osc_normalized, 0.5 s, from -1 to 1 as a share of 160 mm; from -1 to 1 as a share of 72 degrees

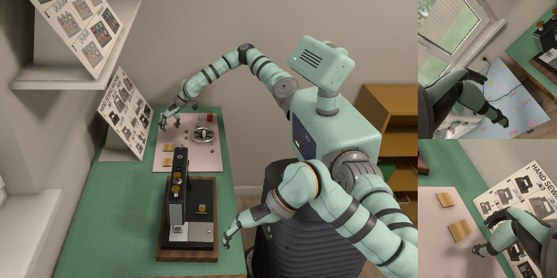R 523 -457 101, 0 1 -100, 98 20 0, 50, tips 12 8 104, 19 70 106, 5 70 105. L 413 362 343, 0 0 -100, -100 0 0, 81, tips 13 10 103, 18 -89 104, 3 -90 105. Base. Camera 604 809 966, -16 -79 -59, -98 18 3

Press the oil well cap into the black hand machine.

[-0.152, -0.635, -0.223, 0.002, 0.001, 0.023, -0.23, 0.000, 0.000, 0.000, 0.000, 0.000, 0.000, 0.000, 0.000, 0.000, 0.000, -0.002, 0.001, 0.000, 0.000, 0.000, -1.00, 0.000, 0.000, 0.000, 0.000, 0.000, 0.000, 0.000, 0.000, 0.000, 0.000, 0.000, 0.000]
